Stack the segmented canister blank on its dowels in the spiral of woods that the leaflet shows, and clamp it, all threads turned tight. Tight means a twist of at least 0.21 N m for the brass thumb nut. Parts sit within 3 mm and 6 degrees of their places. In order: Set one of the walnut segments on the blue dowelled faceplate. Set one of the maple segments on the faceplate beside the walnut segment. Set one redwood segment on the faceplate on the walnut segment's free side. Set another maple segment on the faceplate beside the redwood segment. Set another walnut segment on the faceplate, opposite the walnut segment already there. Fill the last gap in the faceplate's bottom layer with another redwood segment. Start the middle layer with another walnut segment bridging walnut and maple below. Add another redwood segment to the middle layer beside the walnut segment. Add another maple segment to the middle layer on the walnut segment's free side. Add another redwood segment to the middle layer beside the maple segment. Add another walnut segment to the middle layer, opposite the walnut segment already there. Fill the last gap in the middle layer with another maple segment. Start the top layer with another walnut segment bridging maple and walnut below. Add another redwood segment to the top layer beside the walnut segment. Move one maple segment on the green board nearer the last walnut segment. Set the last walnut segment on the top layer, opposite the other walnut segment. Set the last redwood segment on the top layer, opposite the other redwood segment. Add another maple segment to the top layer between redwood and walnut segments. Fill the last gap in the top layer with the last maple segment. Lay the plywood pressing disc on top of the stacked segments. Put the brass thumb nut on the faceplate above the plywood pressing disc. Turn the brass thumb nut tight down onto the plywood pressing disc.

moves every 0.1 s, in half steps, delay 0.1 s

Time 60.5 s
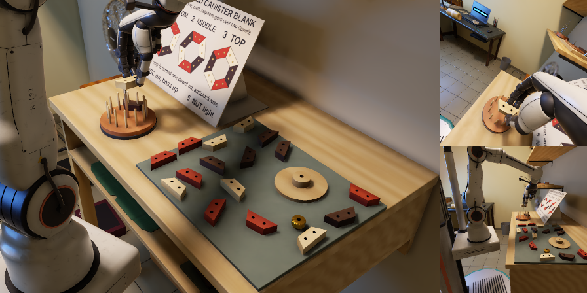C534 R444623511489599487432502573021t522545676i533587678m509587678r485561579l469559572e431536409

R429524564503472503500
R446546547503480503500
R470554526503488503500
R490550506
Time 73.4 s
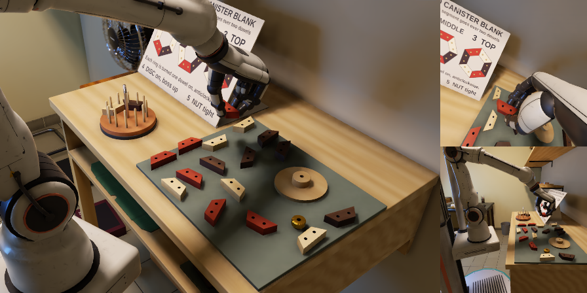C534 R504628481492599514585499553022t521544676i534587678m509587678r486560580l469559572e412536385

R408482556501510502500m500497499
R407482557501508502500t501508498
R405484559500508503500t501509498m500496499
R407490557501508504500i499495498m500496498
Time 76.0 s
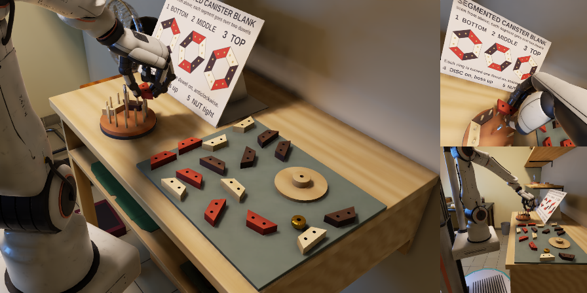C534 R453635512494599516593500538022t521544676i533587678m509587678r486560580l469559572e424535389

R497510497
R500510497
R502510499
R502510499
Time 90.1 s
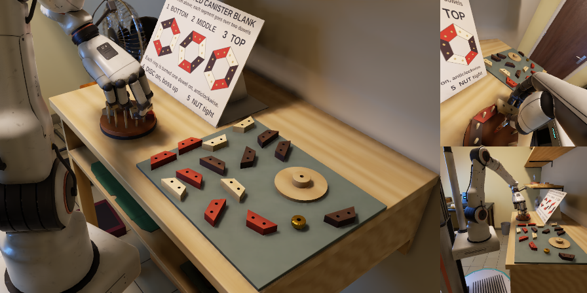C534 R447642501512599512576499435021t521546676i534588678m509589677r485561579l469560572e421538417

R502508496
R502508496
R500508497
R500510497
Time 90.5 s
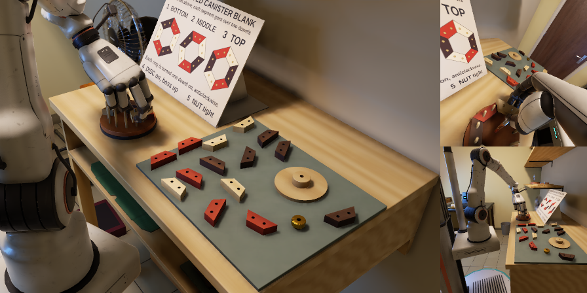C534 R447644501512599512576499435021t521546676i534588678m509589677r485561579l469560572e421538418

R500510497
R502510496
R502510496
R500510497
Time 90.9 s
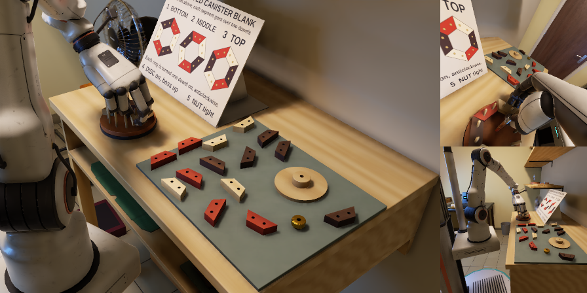C534 R447647501512599512576499435021t521546676i534588678m509589677r485561579l469560572e421538419

R500510497
R502510496
R502510496
R500510497
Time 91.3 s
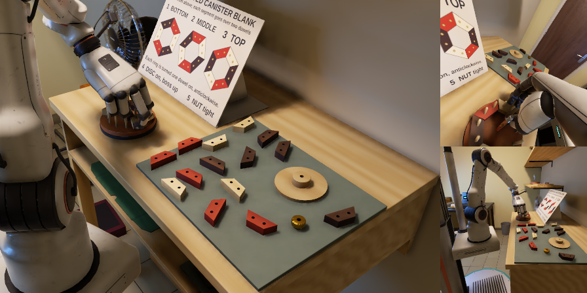C534 R447649501512599512576499435021t521546676i534588678m509589677r485561579l469560572e421538420

R500508497
hold
hold
Rt500507498i500496499m500497499
R502498496t499500500i500499500m500499500
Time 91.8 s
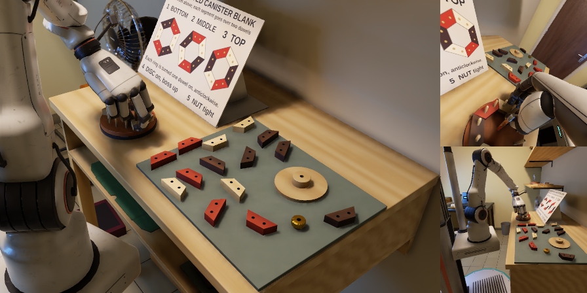C534 R447651501512599512576499435021t521546676i534588678m509589677r485561579l469560572e421539421

R503496497t500499500i500501500m500501500
R502492499t500499500i500502500m500502500
R500468500t500499500i500503500m500503500
R502440499t500498500i500503500m500503500
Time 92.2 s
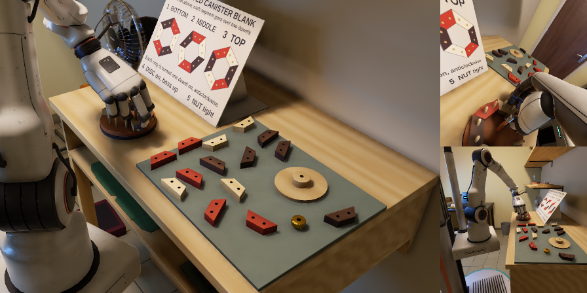C534 R447649500512599512576499435026t521543676i534589678m509590677r485561579l469560572e421539420

R500418497t500497500i500504500r500499502l500499502
R504408499t500497500m500502500r500498506l501498505
R523408496r500498505l502496506
R547420493t501498500r500498508l500499505
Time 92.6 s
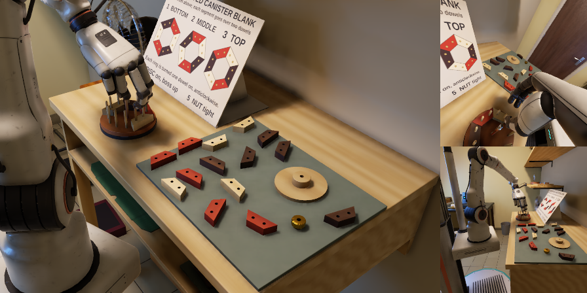C534 R448629500511599512576499435032t521540676i534594678m509593677r486559584l469557577e422536412

R576450490m500501500r500500505l500500505
R597480487r500501505l500500504
R606500485500500500500r500500503
R605506483r500500503l501500502
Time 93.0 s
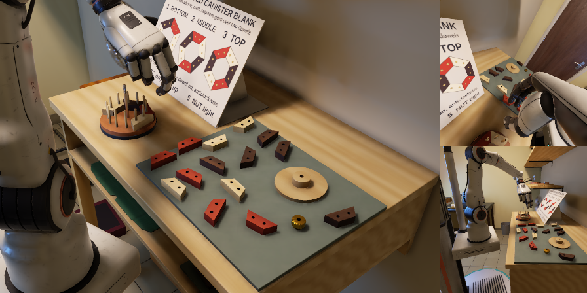C534 R467623498510599512576500435034t522539676i534594678m509594677r486559591l469556582e425536408

R603516485r500499502l501500502
R603524485r500499502
R600530484500500497500l501499501
R600532484
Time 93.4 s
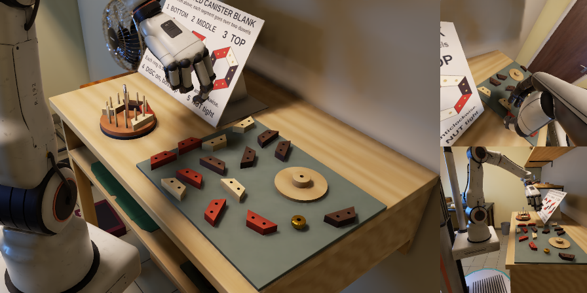C534 R489628495510599512576501436034t522539676i534594678m509594677r486557594l470556584e428536409

R599532486
R600532484500500497500
R600534484
R599534486
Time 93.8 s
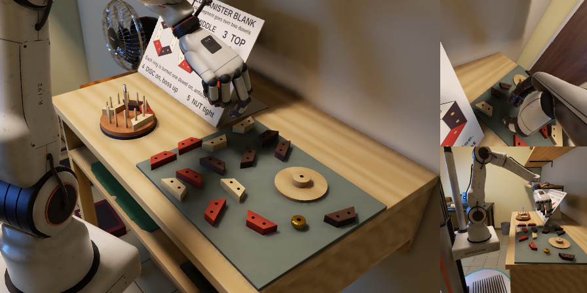C534 R507634492509599512577501436034t522539676i534594678m509594677r486557594l470555585e431537413

R592536487
R580536486
R555536490
R529536494
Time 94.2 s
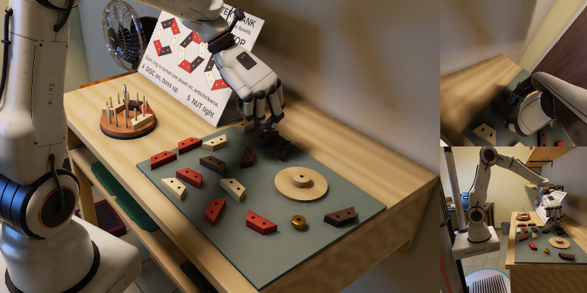C534 R527643489509599512577501436034t522539676i534594678m509594678r486557594l470555585e440540420

R510524496
hold
hold
R502498499500498500500
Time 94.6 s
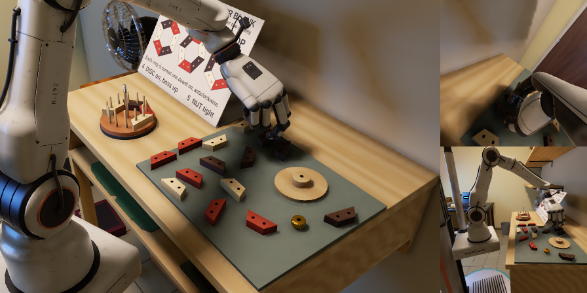C534 R528646489511599512577500436034t522539676i534594678m509594678r486557594l470555585e441540421

hold
hold
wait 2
R497498497
hold
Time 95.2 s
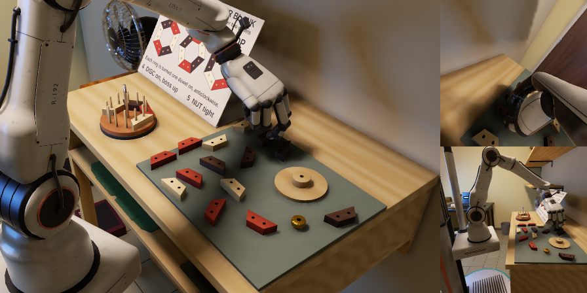C534 R528646489510599512577500436034t522539676i534594678m509594678r486557594l470555585e441540421

hold
hold
R497508503500502500500
R494516502
R496524501502502499500
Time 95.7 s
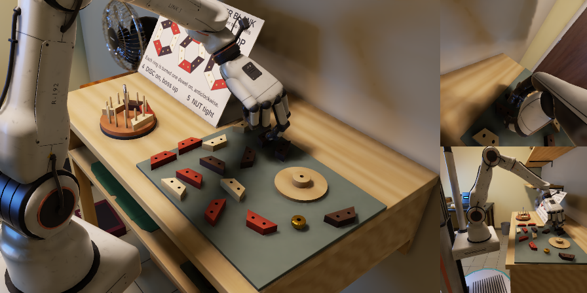C534 R528648490510599512576500436034t522539676i534594678m509594678r486557594l470555585e441541422

R497526500t500502500i500497500m500498500
R500522497t500504500i500495500m500496500
R502514496t500504500i500495500m500496500
R502506496t500504500i500495500m500496500
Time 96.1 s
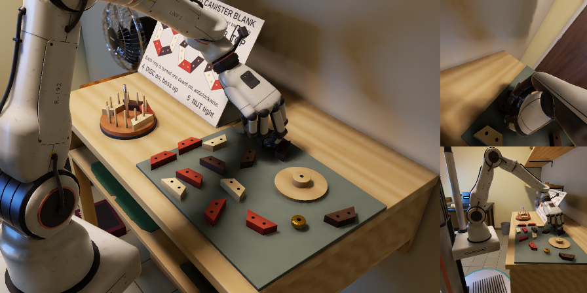C534 R528653490511599513576500435027t522542676i534589678m509591678r486557594l470555585e442541423

Rt500504500m500496500
Rt499500500i500499500
Rt500504499i499498499m500499499r500500499l500500499
R499494498t501510497i499495498m500497498r500500496l500500497
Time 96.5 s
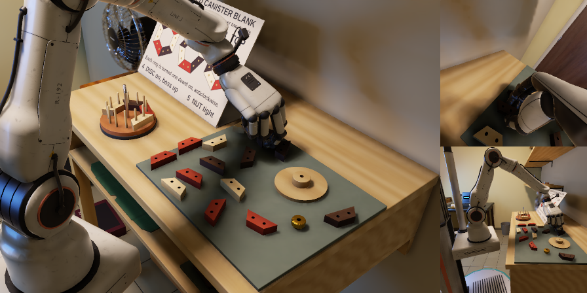C534 R528653489511599513576500435024t521543677i534587678m509588678r486557594l470555584e442542423

R496470498t501515496i499493498m500495498l501501496
R489444499500504500500t501513496r500500496l501501496
R463432503500512500500t501513496i499493498m500494498r500500496l501501496
R434436507500520500500t501513497i498492498r500500496
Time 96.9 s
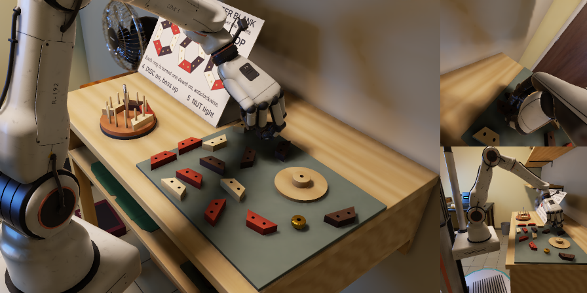C534 R524644490512599512573500432021t521545676i534587678m509589677r486557588l470557579e439540420

R412450508498528501500r500501496l500501497
R400464510498532501500r500501496l500501497
R396470511498532501500
R396472511498534501500t502512497i499493498r500501496l500501497
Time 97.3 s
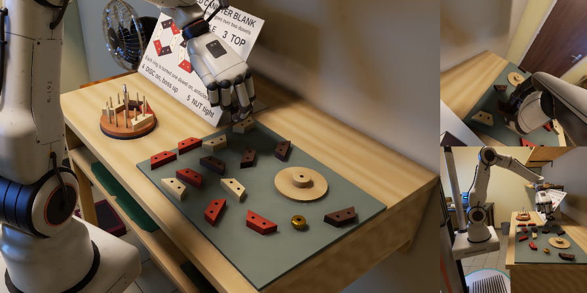C534 R504635492515598509557499418021t521545676i533587678m509588677r486558583l470558575e434539420

R396472511500534503500
R396474511500534503500t501511497m499495498r499502498l500501498
R397472510500532503500r499502498l500501499
R397472510498532504500i499494498
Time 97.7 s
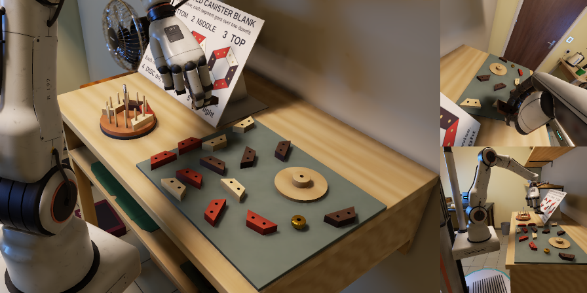C534 R481628495517598506534500406021t521545676i533587678m509588677r486560580l469559573e431540423

R397474510498534504500r500502499
R396478511498534501500
R394484510498534501500
R394488510500534503500
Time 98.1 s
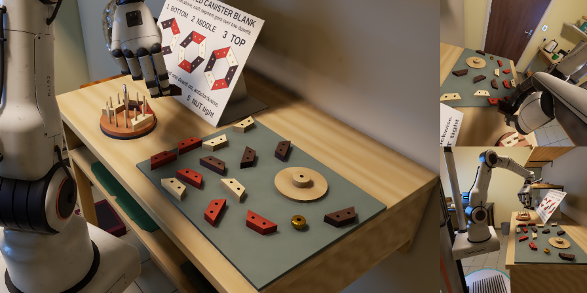C534 R462624497518598502513499401021t521545676i533587678m508588677r486561579l469560572e429541427

R393496511500536503500
R396504508500534503500
R413528507500528503500
R440548504500520503500
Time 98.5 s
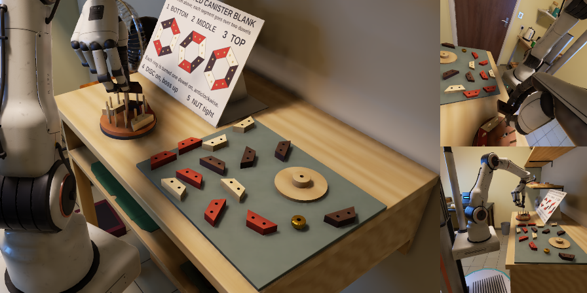C534 R439624499517598497488499401021t521545676i533587678m508588677r486561579l469560572e425543433

R469554501501512504500
R490546498
R500528497
hold
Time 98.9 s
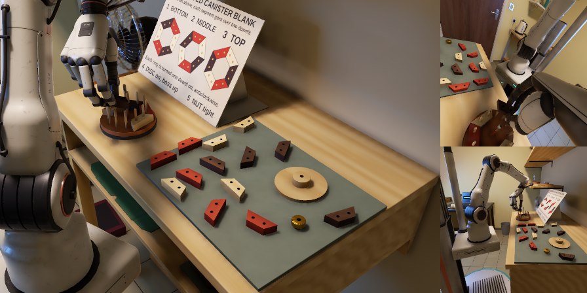C534 R433635500516599496480499402021t521545676i533587678m508588677r486561579l469560572e424545437

hold
hold
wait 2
R502498496
hold
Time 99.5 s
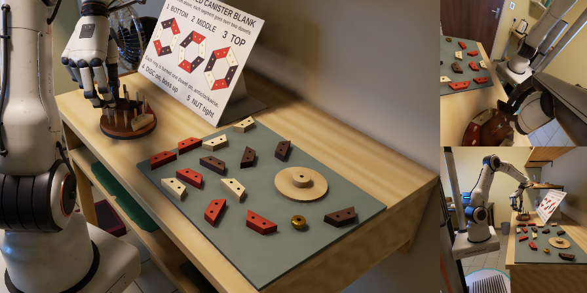C534 R433635500515599496481499402021t521545676i533587678m508588677r486561579l469560572e424545436

hold
hold
R503502497
R505504496500498497500
R505506496
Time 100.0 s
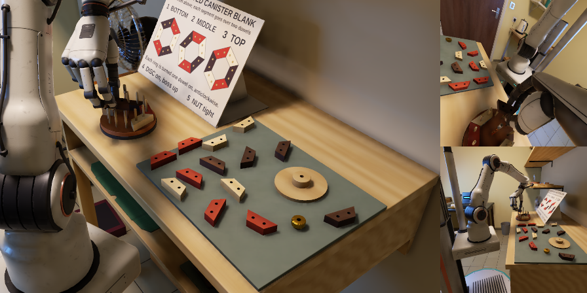C534 R433635500516599496481499402021t521545676i533587678m508588677r486561579l469560572e424545437

R503506497500498497500
R504508499
R503508497502500499500
R502510496
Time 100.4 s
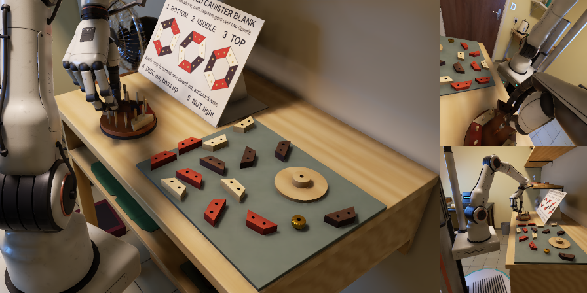C534 R434637500518598496482499402021t521545676i533587678m508588677r486561579l469560572e424545437

R500508497
R500508497
R500508497
R500510497
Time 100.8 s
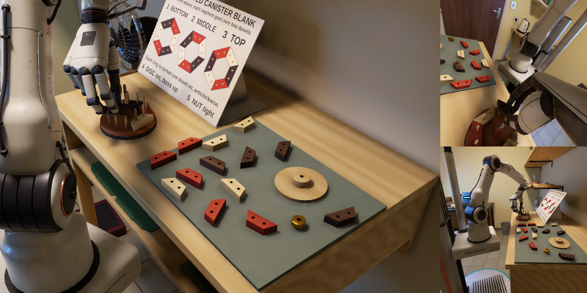C534 R434639500518598497482500402021t521545676i533587678m508588677r486561579l469560572e424545437

R500510497
R502508496
R502508496
R500510497
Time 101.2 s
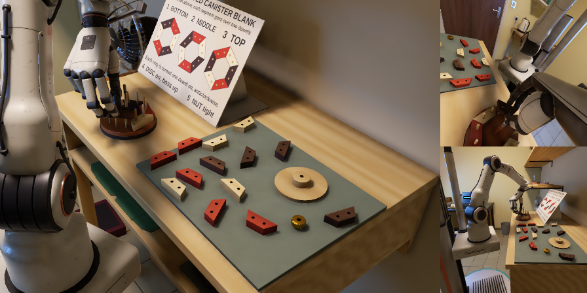C534 R434642500518598497482500402021t521545676i533587678m508588677r486561579l469560572e424546438

R500510497
R500508497t501513496i500493498
R502508496
R502508496
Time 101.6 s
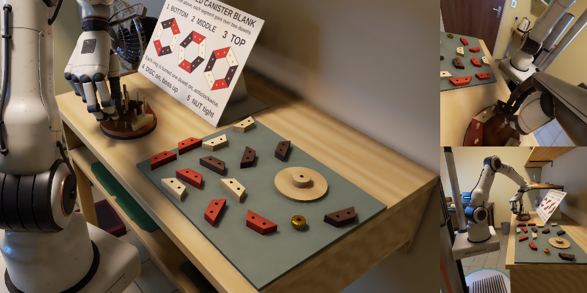C534 R434644500518598497482500402021t521545676i534587678m508588677r486561579l469560572e424546439

R500510497
R500510497
R500508497
R502508496
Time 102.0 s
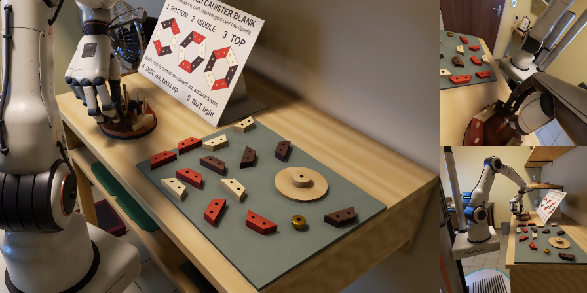C534 R434647500518598497482500402021t521545676i534586678m508588677r486561579l469560572e424547439

R502508496
R500510497
R500510497
R502510496
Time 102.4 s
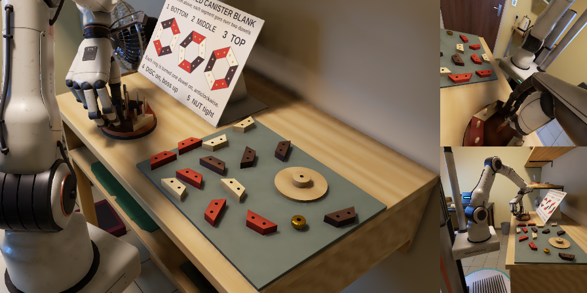C534 R434649500518598497482500402021t521544676i534586678m508588677r486561579l469560572e424547440

R502508496
R500506497
hold
hold
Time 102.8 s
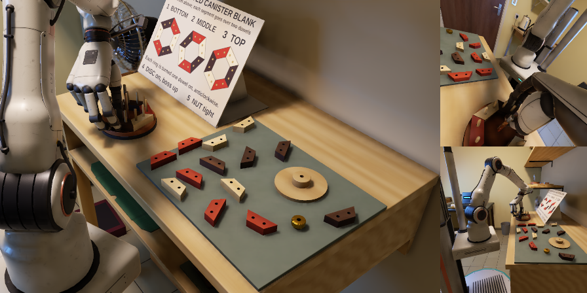C534 R434651499518598497482500402022t521544676i534586678m509588677r486561579l469560572e424547441

Rt501507498i499497499m500498499
R500498497t499500500i500499500m500499500
Rt500499500i500501500m500501500
R500492497t500499500i500502500m500502500
R502470499t500499500i500503500m500503500
R502442499t500498500i500503500m500503500
R503418497t500497500i500505500m500503500r500499502l500499502
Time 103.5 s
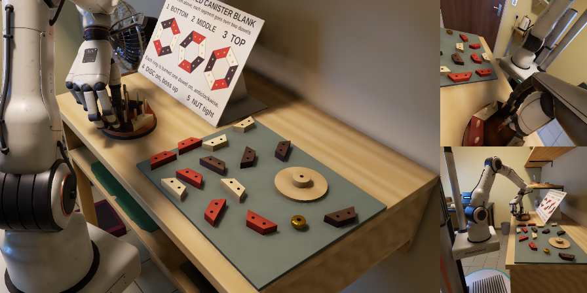C534 R434648499518598497482500402026t521542676i534588678m509590677r486561579l469560572e424547440

R503408495i500505500m500503500r500496505l501497504
R515410484499504498500r500495507l501497508
R533420468499510498500r500498508l501499505
R555450450499516498500i499500500r500500506l501500503
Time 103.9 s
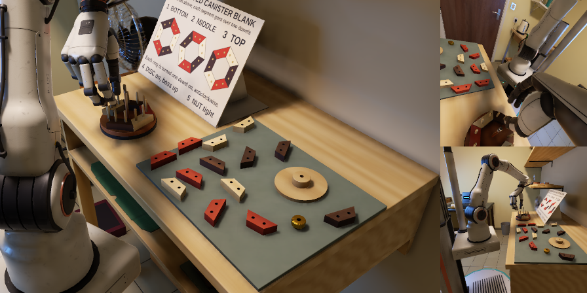C534 R436627497517598497480501402034t521539676i534594678m509594677r486557586l469556579e425542431

R571480436497518500500r500501505l500500502
R577500427497520500500r500500503l500500502
R577508427500520500500r500500503l500500502
R576520429499520498500l501500502
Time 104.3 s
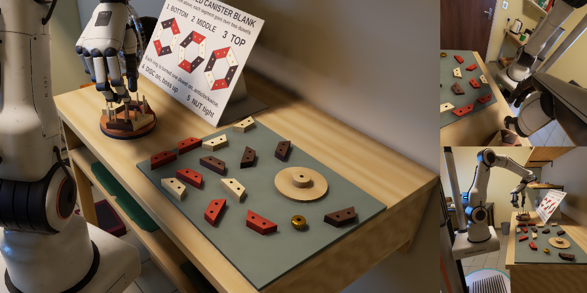C534 R448623486516599495469500405034t521539676i533594678m509594677r486557592l469556581e428539423

R573530431497520500500
R571536433497520500500l501499502
R569540433499518498500
R569542433499518498500
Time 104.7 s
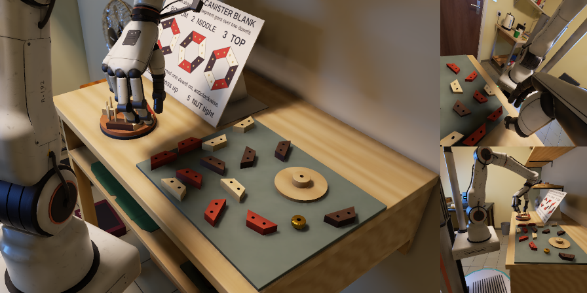C534 R464629471515599493455500411034t521539676i533594678m509594677r486557594l470556584e431537415

R568542435500518500500
R562542441500516500500
R552542450499514498500
R535540467499508498500
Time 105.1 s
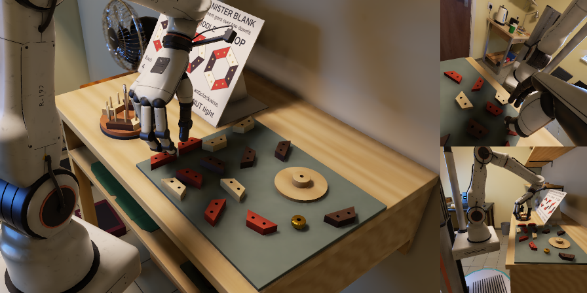C534 R480640456513599491443500418034t521539676i533594678m509594677r486557594l470555584e436537413

R518538481499504498500
R506522492
hold
hold
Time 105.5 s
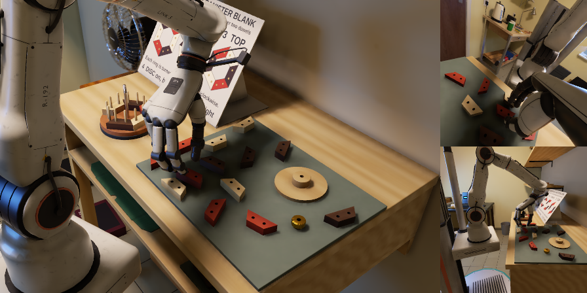C534 R483647452513599489440499420034t521539676i533594678m509594677r486557594l470555584e437538414

hold
hold
hold
R500500500
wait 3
R498508504
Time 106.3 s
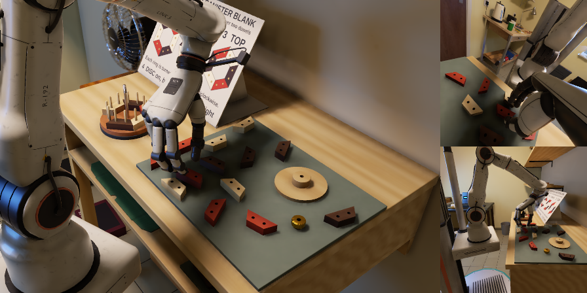C534 R483647453513599490440500420034t521539676i533594678m509594677r486557594l470555584e437538414

R499518508503502500500
R500526506
R500528500
R500522497
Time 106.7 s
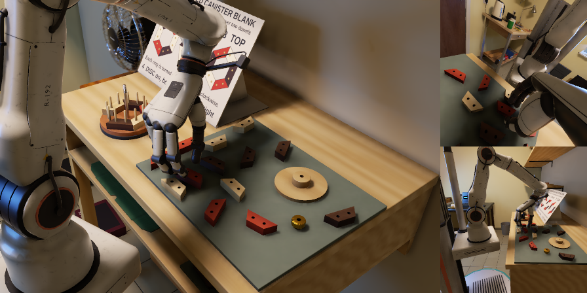C534 R483650454513599490439500420034t521539676i533594678m509594677r486557594l470555584e439539416

R500512497t500502500i500498500m500499501
R497506497t500504500i500496500m500497501
R497502497i500496500m500497500
R499502496t500503500i500495500m500496500
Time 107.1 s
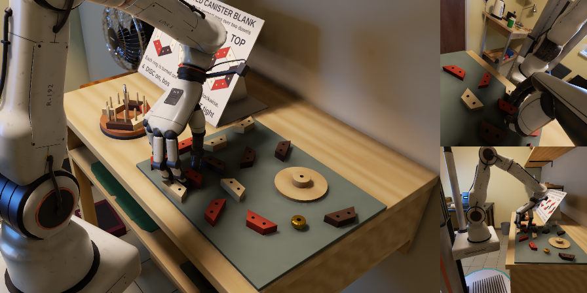C534 R483653454513599490439500420028t521542676i533591678m509591678r486557594l470555584e439539417

Rt500503500i500496500m500496500
R500498497500500500500t500503500
Ri500499500m500500499
Rt501508498i499497499m500498499r500501497l500501497
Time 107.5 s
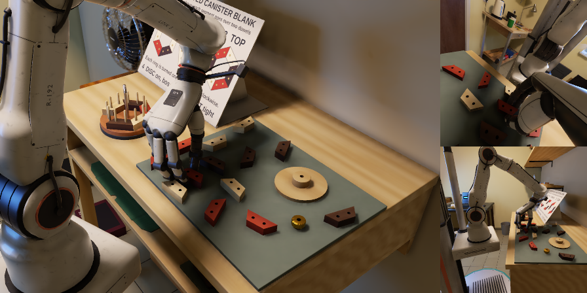C534 R483654453513599490439500420024t521543677i534588678m509588678r486557594l470555584e439539417

R499496498t502513496i499494498m500495498r500500496l501500496
R499474498r500500496l501501496
R500446500t501513497i499492498m500493498r500500496l501501496
R500424500r500500496
